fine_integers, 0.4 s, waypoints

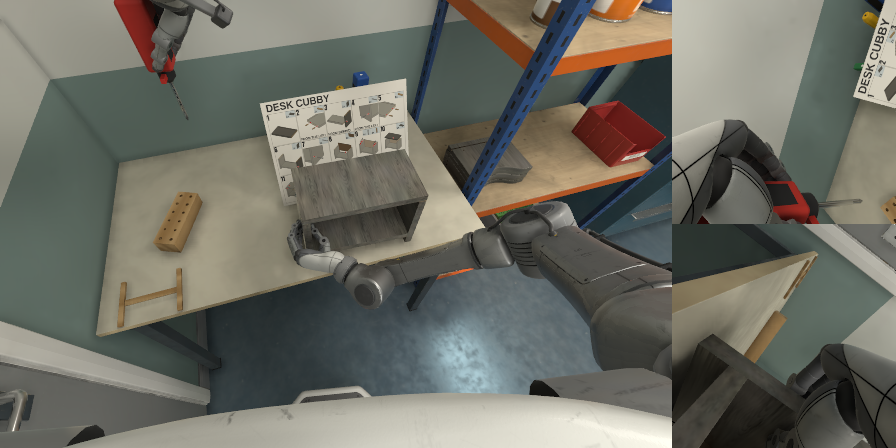R 565 35 906, 98 18 -2, -18 98 -1, 11, tips 16 34 133, 26 61 137, 5 62 136, -12 62 132. L 681 236 1293, 1 56 -83, -100 8 5, 36, tips 14 -24 134, 20 -77 136, 6 -75 135, -11 -73 131. Base. Head -5 56. Camera 129 -5 1572, 55 -5 -83, -9 -100 0
56469,3506,90555,-1566,15889,1338,1091,1595,3431,13340,2634,6118,13674,511,6167,13614,-1178,6158,13183,68132,23584,129326,-18009,19825,5967,3568,1429,-2423,13353,2023,-7686,13572,556,-7536,13479,-1102,-7310,13111,0,0,0,-889,9758

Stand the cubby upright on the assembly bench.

56920,808,90718,-1493,15877,1351,0,2890,9004,9447,1792,2691,11766,496,4628,12882,-1078,5058,12684,68037,23568,129486,-17973,19776,5985,2034,2627,-7503,10948,2132,-4658,12466,659,-6236,13074,-1099,-6560,12868,2,-8,-1,-884,9757
